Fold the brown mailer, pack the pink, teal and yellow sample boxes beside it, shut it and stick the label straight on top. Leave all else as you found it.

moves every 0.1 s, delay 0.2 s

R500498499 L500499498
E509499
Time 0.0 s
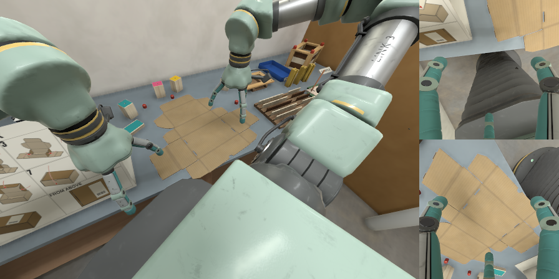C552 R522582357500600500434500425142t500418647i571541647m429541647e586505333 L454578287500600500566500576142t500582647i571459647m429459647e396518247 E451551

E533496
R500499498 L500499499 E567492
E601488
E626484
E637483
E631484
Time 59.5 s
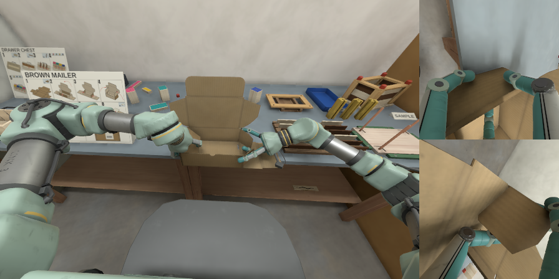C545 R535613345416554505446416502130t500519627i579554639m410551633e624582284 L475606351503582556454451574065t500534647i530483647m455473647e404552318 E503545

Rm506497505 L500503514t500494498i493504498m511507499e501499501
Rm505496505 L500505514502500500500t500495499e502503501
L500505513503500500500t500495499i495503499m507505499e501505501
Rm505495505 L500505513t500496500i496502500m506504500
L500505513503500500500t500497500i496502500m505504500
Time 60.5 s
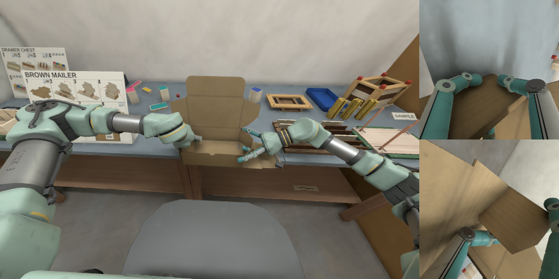C545 R535612345416554505446416502129t500519627i578554639m408548633e624582284 L476609360503579561454447571036t500522645i519490645m471482645e405554319 E503545

Lt500493498i490504497m508507498
Lt500492497i490505496m508506497
Rt500501500i508504494m496502497 Lt500494498i492504497m504504498
Rt500501500i513507489m495503496 Lt500497500i495501499m500502500
Rt500499500i514507489 Lt500499501i498499501m497500502
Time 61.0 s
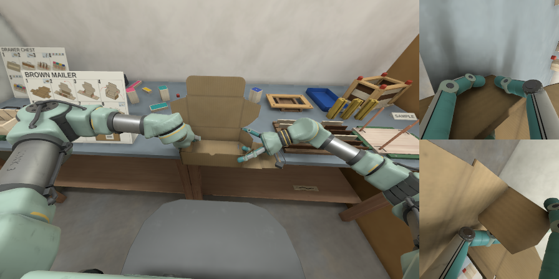C545 R535613345416554505446416502131t500520627i579555638m407548633e625582284 L476609361503579561454447571025t500518644i515493644m477486644e405554319 E503545

Rt500497502i510505492 Lt500500501i500498501m496499502
Ri506503495m502500501 Lm497499501
Ri500500499m504499503 Lt500501500i500498500m498499500
Ri497498503m506498504 Li500497500
Lm499500500
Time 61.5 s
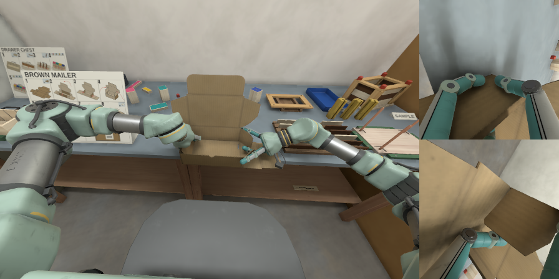C545 R535613345417555505445417503142t500523624i594562627m405550630e624581284 L476609360503579562454447571031t500520646i516493645m472484646e405553319 E503545

hold
Ri497499502m499500499 Li500497501
Ri494498503m497501498 Lt500501501
Ri494498503m496501497 Lm500499501
Ri493498504m496502497 Li500497501
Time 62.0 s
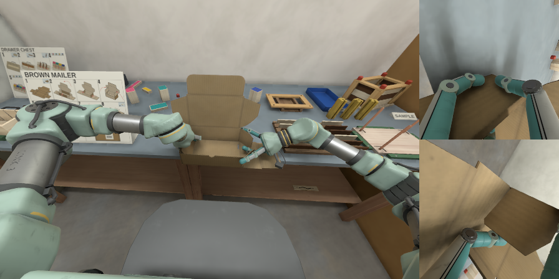C545 R535613345417555505445416503142t500523624i590560630m405549631e624582284 L476609360503579562454447571032t500520646i517492645m471484646e405553319 E503545

Ri498500501 Lm500499500
Ri503502498m500501500 Lt500501500
Lt500494497i491502496m511505497
Ri504501498m504499503 Lt500482491i477510486m525513489
Ri505501497m506497504 Lt500476486i470514478m533518482
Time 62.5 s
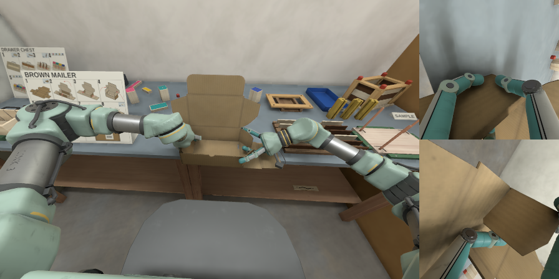C545 R535613345417555505445417503142t500523624i588560631m402551628e624581284 L476609360503579562454447571032t500520646i517492646m471484646e405553319 E503545

Rm506498504 Lt500478487i472513480m526514485
Rm507498504 Lt500482490i476510484m515508493
Ri498500501m506499503 Lt500482490m515509492
Ri495500503 Lt500481489i477508484m516510491
Lt500479487i475509482m518511489
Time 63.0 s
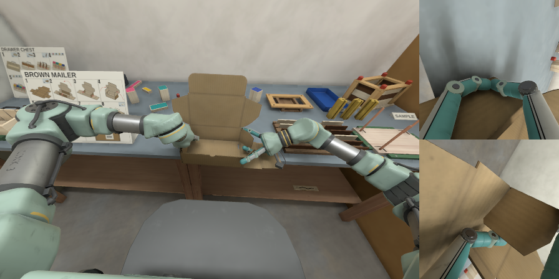C545 R536613345417555506445416503142t500523624i592560628m409548633e625582284 L475609360502579561454447571004t500509642i506500641m488492641e405553319 E503545

Lt500477485i474510480m520512487
Ri499500501m495502497 Li473511479m521513486
Ri498500502m493502496 Lt501476484i472512477m522514485
Ri497499502m493502496 Lt501475482i471512475m523515483
Ri496499503m495503496 Lt501474481i470513474m524516482
Ri495498503m500502499 Lt501473480i469513473m525516481
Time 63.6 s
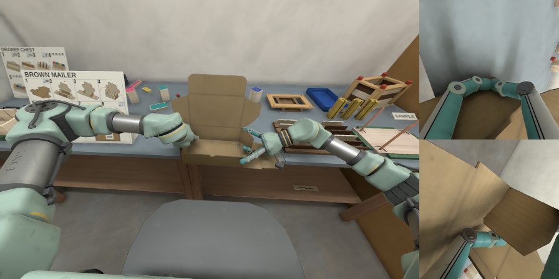C545 R536613345417555505445416503142t500523624i591561629m403550629e625581284 L475609361503579561454447571003t500509643i506500641m488492642e405553319 E503545

Ri495498503m505500503 Lt501472480i469515471m525517480
hold
L504500498t501476484i473513477m521515485e502499502
Ri503502498m503499502 L504505498501501499500t501481488i478510483m515512491e503496501
Ri506503496m504499503 L504509498502501499500t501484490i481508487m511509494e504490502
Rm505498503 L504511498503501500500t501485492i484506490m507508496e509484504
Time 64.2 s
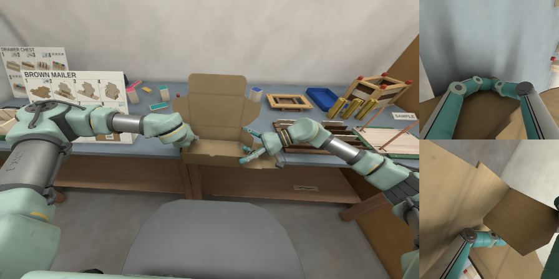C545 R536613345417555505445417503142t500523624i587559632m404550630e625582284 L475610361503579562453447570004t500509644i506500642m488493642e405553319 E503545

Ri504502497m505498503 L504514498502501500500t501486492i486505491m505506497e513480505
Ri499500501m505499503 L504518498502501500500t500488494i487504493m510505495e516478506
Ri497499502 L503520499t500488494i488503493m509504495e515483505
R498507498 Lt500488494i488501494m508503496
Lt500488494i489500495m507502497
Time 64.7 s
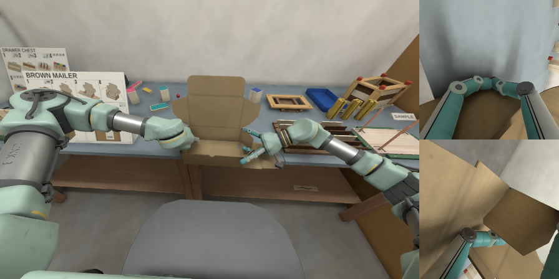C545 R536614346417555506445416503142t500522625i593562628m407548632e624582285 L476611361503576565452444568005t500511645i506502641m487494642e408543321 E503545

hold
Lt500488495i490499496
Lm506501498
Rm495502497
Rm493502495
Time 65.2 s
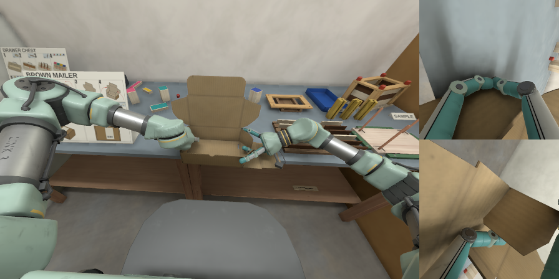C545 R535613346417555506445416503140t500522625i590561630m408549632e624582285 L476611361503577564452445569006t500512645i506503641m487496641e409540321 E503545

Rm493502495 L502514500t500493497i495499498m504500499
Rm498500498 L502508500500502501500t500499500i499500500m501500500
Rm502500501 L502502500499502501500t500501500i501499500m499499500
Rm503499502 L502496501498501501500t500502500i502498500m498498500
L501485497496501501500t500503499i503497500m497498500
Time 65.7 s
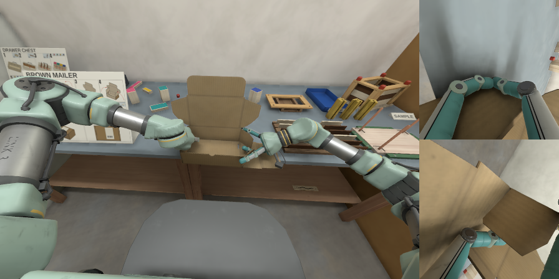C545 R535613346417555505445417503142t500522625i590561630m403550629e624582285 L476611361503578563453446570008t500514646i507504641m486496642e409540320 E503545

L501471489490501501500t500509500i510491502m493494502
L500458480482501501500t500520500i522483504m484488504
Rm500501500 L499453475475500501500t500530499i533476503m477484504e497463489
L500455475471500501500t500521500i522482503m480487503e502466491
L501459479468500501500t500510500i511490501m489493501e508471494
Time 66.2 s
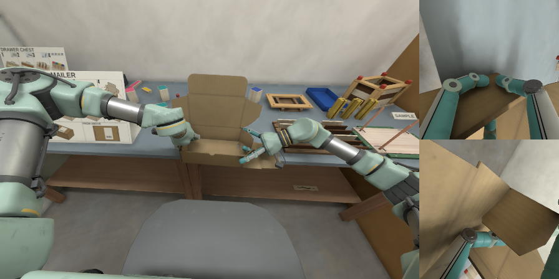C545 R535613345417555505445417503142t500523624i590561630m405549631e624581284 L475602356502586550454456577037t500529646i522493644m475487645e407531317 E503545

L502468483471500501500t500500501i502496501m498498500
L502480490481500500500t500499501m501500500
hold
hold
L499499499
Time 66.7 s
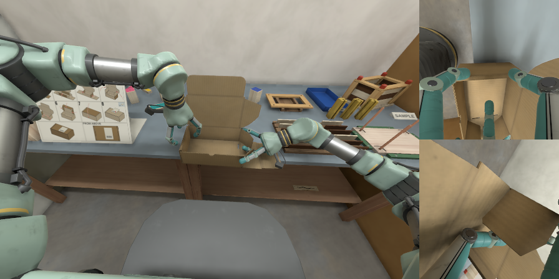C545 R535613345417555505445417503142t500523624i590561630m405550630e624581284 L476589348501599514454488588072t500544646i539478646m462478646e410522315 E503545

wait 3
L498500499
hold
L498500499
hold
hold
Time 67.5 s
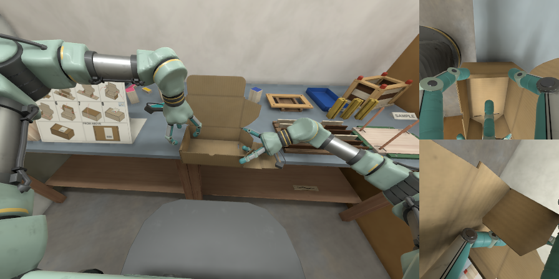C545 R535613345417555505445417503142t500523624i590561630m405550630e624581284 L476589347501599514454488588072t500544647i539478646m462478646e409522315 E503545

L511505505492501501500
L520511510486502501500
L520516510486502501500
Rm502499501 L512518506
Rm501500500 L503519501
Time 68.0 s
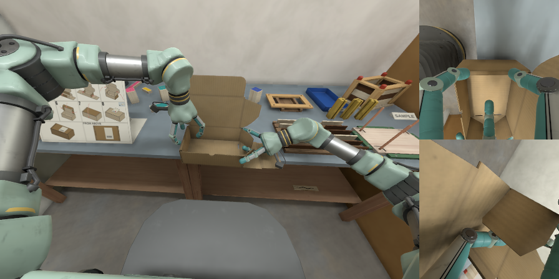C545 R535613345417555505445417503142t500523624i590561630m405550630e624581284 L480592350500600502456498590072t500544647i539478646m462478646e417524319 E503545

L499520499i499500501
Rm499501499 L498520500
Rm498502498 L498519500i498500502
Rm497503498 Lm501501500
Rm497503497 Lt500495500i494502501m506503499
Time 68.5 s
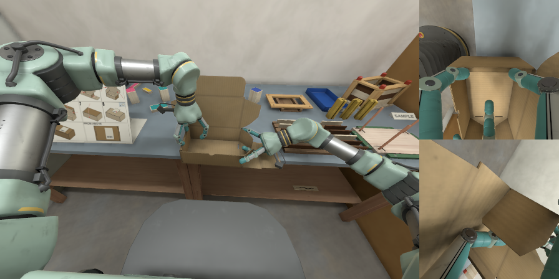C545 R535613346417555505445416502142t500523624i590561630m405549631e624582285 L482594351498600501456498590073t500545646i540478645m462478646e419526321 E503545

Lt500492499i489505500m511506498
R498505499m502500501 L498515500t500490499i487506500m511506498
R500500498m502499502 L498500499t500492499i489506500m505503499
R504494498m502498502 L500486499t500494500i491505501m499499500
R516490497m503497502 L511487498499501497500t500498500i495503501m495497501
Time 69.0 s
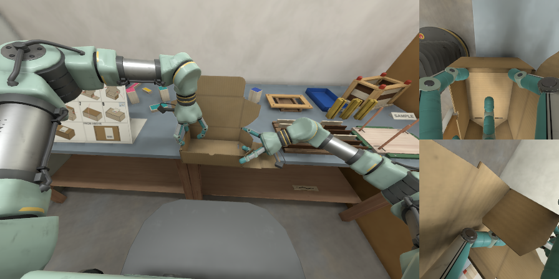C545 R535613345417555505445417503142t500522625i590561630m404551630e624581285 L481594351498600500456499590058t500540645i534480645m472484645e420525321 E503545

R529487495500500500500m503497502 L523494496500502498500t500505502i505497502m490494502
R530486494500501494500i501498501m500501500 L523514495t500506502i507496502
R521489496499501490500i502496501m498505498 L514524497t500504501
R509493499499501491500i503495501
Rm500503499 L499509500
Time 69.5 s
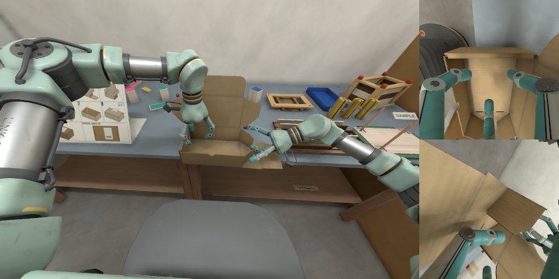C545 R544609344420560505440420504141t500519627i592558630m405552631e628576281 L488596349499600500458500591071t500543647i538478647m463478647e424526322 E503545

R499498500500500498500i502497500
Rm501501500
hold
hold
R504493499500501491500 L499517499
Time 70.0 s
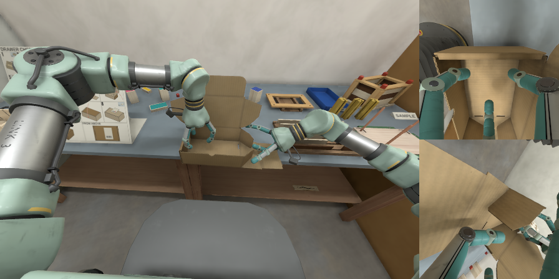C545 R545608344422562505438422504141t500519627i594554631m406554630e628575281 L488598349500600500458500591071t500544647i538478647m462478647e424528322 E503545

R509488500499501483500 L498534499
R512484500499502477500 L495541499
R511486500498502478500 L493533500
R507490500499502484500 L493523500
L496515499
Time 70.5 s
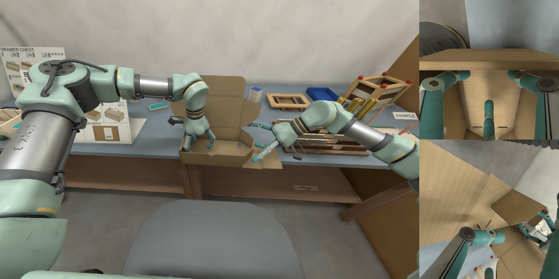C545 R549605344437578505423437506141t500519627i594554630m406554630e628566284 L487609349499600500458500591071t500544647i538478647m462478647e424535324 E503545

L498509499
R500499499
hold
hold
L499505499
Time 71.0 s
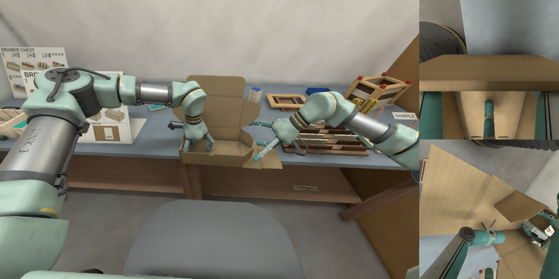C545 R550604344443582505418443508141t500519627i594554630m406554630e627563286 L487612350500600500458500591071t500543647i538478646m462478646e423537324 E503545

Rt500485512i495498504m505497505 Lt500501500
Rt500475516i484491512m515491512
Rt500480511i482489513m520488514 Lm499499501
Rt500479507i479488513m521488513
Rt500479505i479488510m522488510
Rt500478505i483490506m518490506
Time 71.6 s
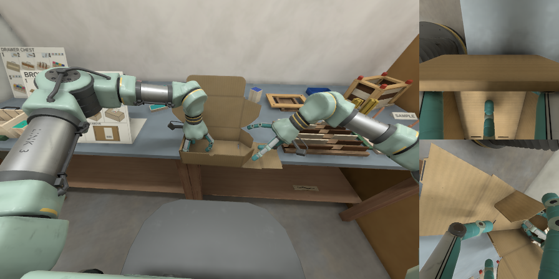C545 R550604344443582505418443508103t500491643i574542645m427542645e627563286 L487612350500600499458500591071t500544647i538478646m462478646e423537324 E503545

Rt500477503i487493503m513493503
Rt500476501i491495501m509495501
Rt500478500i491495500m508495500 Li499499500
Ri492495500m508495500 Lm498499501
Ri492495499m507496499 Lt500501500i499499501m498499502
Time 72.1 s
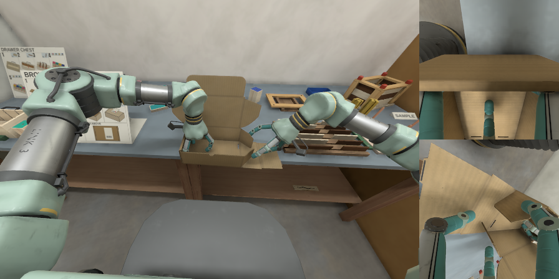C545 R550604344443582505418443508097t500455647i554531649m447531650e627563286 L487612350500600499458500591071t500544646i538478646m462478646e423537324 E503545

Ri493496498m507496498
Ri493496498m506497498
Ri494497498m506497498
R497499500t500501500i500500499m500500499 Lm497498501
R485499501i499500499m500500499 Lt500499500
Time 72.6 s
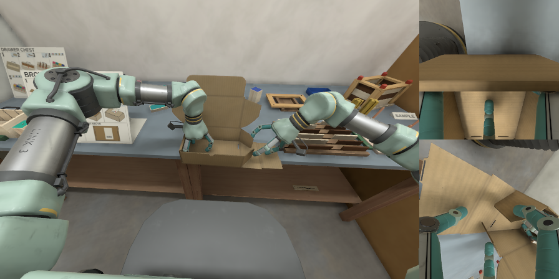C545 R550604344443582505418443508085t500451647i544526647m456526647e627563286 L487612350500600500458501591072t500544646i539478647m463478647e423537324 E503545

R470498502500499500500t500507499i494496499m506496499
R459498503t500512498i486491498m514492498 Li498498501
R455498504t500499500i499499500m502500500
R455499504t500494501i503503501 Lm496498501
R457500503i507506501m493506501 L499505499501500500500
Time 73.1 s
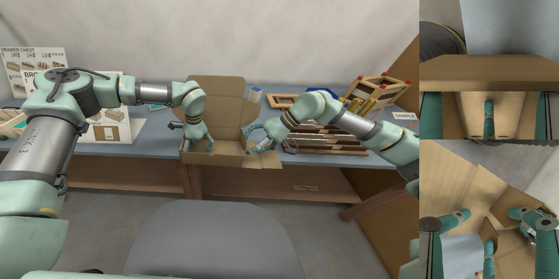C545 R537604346443582505418443507068t500457646i537519646m464520646e622564293 L487612350500600499458501591071t500544647i538478647m463478647e423537324 E503545

R469499502i505506501m494505501
R485499500i504505500m495505500 Li498498500
R510498498m496503500 Lm496498501
R530497496i503502500
R544497496 Lt500501500
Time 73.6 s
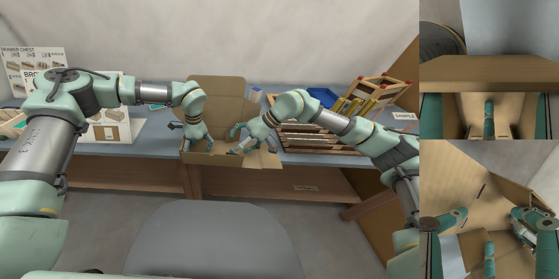C545 R529604346443582505418443507082t500452647i542526647m457526647e616565298 L487612350501600500458501591072t500544647i538478646m462478647e423537324 E503545

R549495494500500501500i502499500m499500500
R551488485499501504500i500498500m500499500 Li499499501
R553480474498503508500i498498500m502498500
R556483466497504510500
R557493463497504511500i498499500
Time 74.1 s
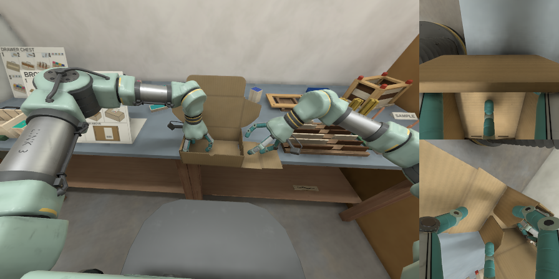C545 R552599340438579505422438509083t500452647i543525647m457525647e629563284 L487612350501600500458501591072t500544646i538478646m462478647e423537324 E503545

R549512468497504510500
R535527476498503508500 Lm496497500
R505532487
R478525495501499502500 Lm495497500
R469495497507493500500
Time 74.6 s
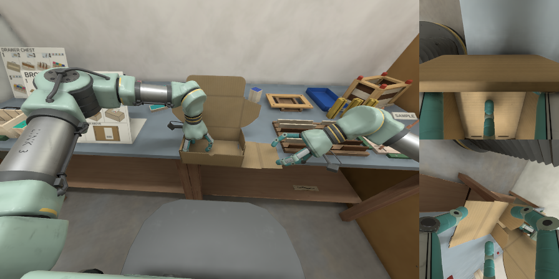C545 R566606330430571506431430515081t500452647i542524647m458525647e639565263 L486612350500600500458500591072t500544646i538478646m461478646e422537325 E503545

R475465495515486499500
R484449491525478497500t500502500e502482502 L499505499m497498501
R487452488532472497500
R487464486536469498500
R488474487537468499500
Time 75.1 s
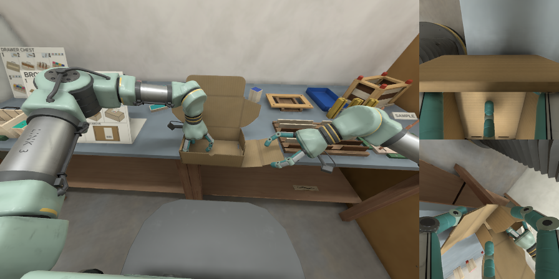C545 R557593327430571508430433475081t500451647i542524647m458525647e639563266 L487612350500600500458500591073t500544646i538478646m461477646e423537324 E503545

R490482487538468500500 Lm498499501
R491486489539468500500
R491490491539468499500 Lm499499501
R491494493539468498500
R490498496539469497500t500502499
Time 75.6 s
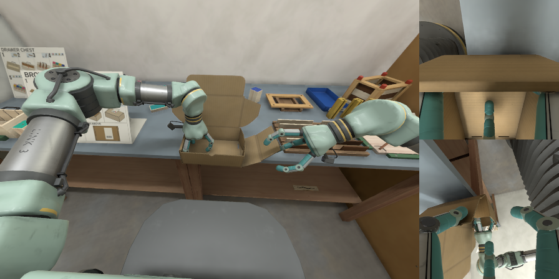C545 R553587322425565513456466417081t500452647i542524647m458525647e640562262 L487612350500600500458501591073t500544646i538478646m461478646e423537324 E503545

R490501499540469496500
R490502502540470495500 Lm499499501
R490504505540470494500 Lm500499501
R490505509540471494500t500499500
R490507512541471493500
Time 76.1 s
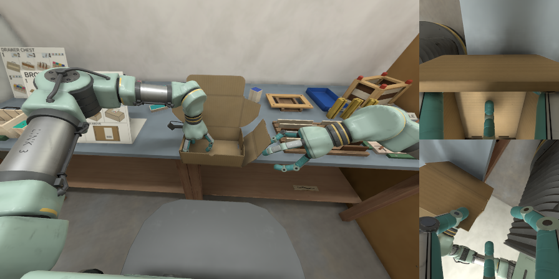C545 R550587323423562515494517402080t500454646i542524647m458525647e640564262 L487612350500600500458501591073t500544646i538478646m461478647e423537324 E503545

R490507516542472492500t500498501e495507511
R490507521542474491500
R491506531541477491500t500498501 Lm500499501
R491505542540482491500
R493503556537488493500t500498500 Lm501499501
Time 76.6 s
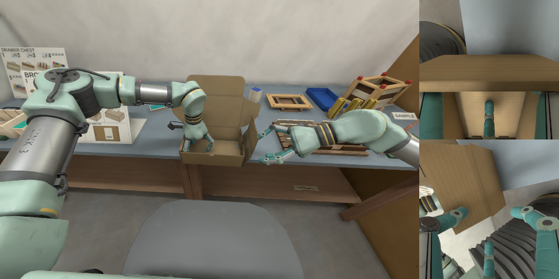C545 R546591331423560522534568435080t500453647i542524647m458525647e638568267 L487612350500600500458501591073t500544646i538478647m461478647e423538324 E503545

R495501563532495495500
R497499548521499497500
R499499526
hold
R499498501501500500500
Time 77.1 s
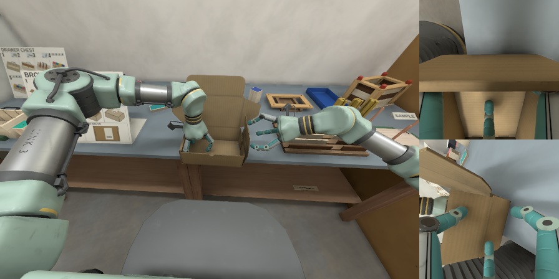C545 R544591352424554538545584470081t500452647i542524647m458525647e632572276 L487612350501600500458501591073t500544646i539478647m462478647e423538324 E503545

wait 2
R499499499
R498498499498501500500 Lm501499500
R496493499490507504500 Li498499501
R493487499480514507500
R491484498473519510500
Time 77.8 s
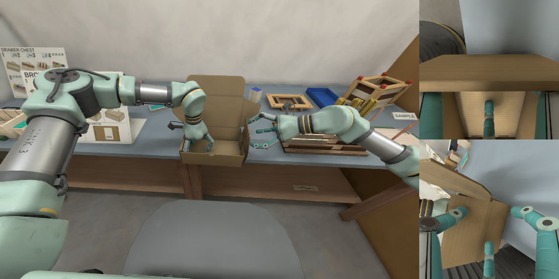C545 R544591352424553538544584469081t500452647i542524647m458525647e632572276 L487612350501600500458501591073t500544646i539478647m462478647e423538324 E503545

R490485497470521511500 Lm501500500
R490489495470522511500
R490494494470523511500t500501500m500499500 Li498498501
R489500492471524510500
R489506492471525509500 Lm502500500
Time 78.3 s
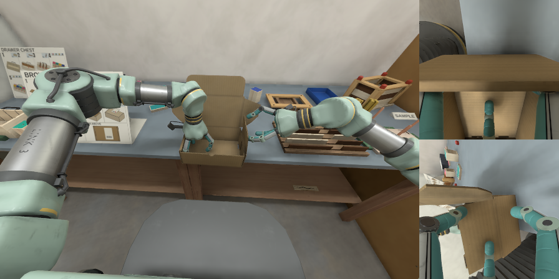C545 R541586351427557537518569430081t500451647i542524647m459525647e631570280 L487612350500600499458501591073t500544646i538478647m461478646e423538324 E503545

R488509490473527508500m498499500 Lm502500501
R487511490474529505500 Li497498501
R485513488477531501500m497499500e490494516
R484513489480532495500m495500501
R484515490486532488500 Lm502500500
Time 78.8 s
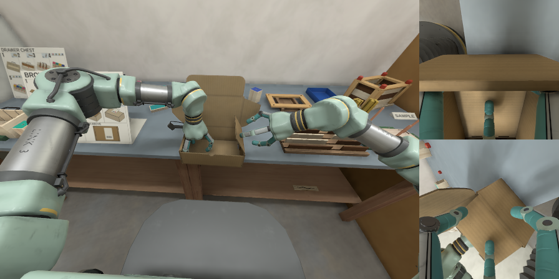C545 R536590347436566540475532408078t500452647i542524647m461523646e628569283 L487612350500600500458501591073t500544646i539478647m462478647e423538324 E503545

R485515492491531481500m495502501
R485515492497527476500
R485515491500523473500 Lm503500500
R486516493501519471500m499502500
R490517496501517472500m500502500e435460545
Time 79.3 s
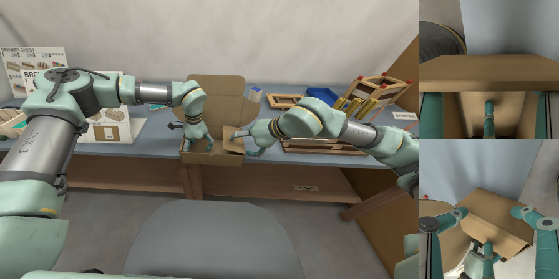C545 R532596344470581549447529420081t500452647i542524647m456523647e614559301 L487612350500600499458501591073t500544646i538478647m461478647e423537324 E503545

R499516503501512480500m501502500e457466527
R508513507502506489500m502502500e483478509
R511509507m503501500
Rm504500500
Rm504498500 Lm503500500
